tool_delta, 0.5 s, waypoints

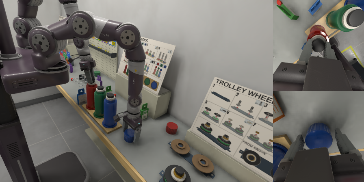R 28 569 597, -1 100 0, 65 1 -76, 84. L -238 386 842, 20 98 -2, -11 0 -99, 33. Base. Camera 598, 5 46 89, 99 -10 0

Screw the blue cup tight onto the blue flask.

R500500500499501500468 L499501501500500500551
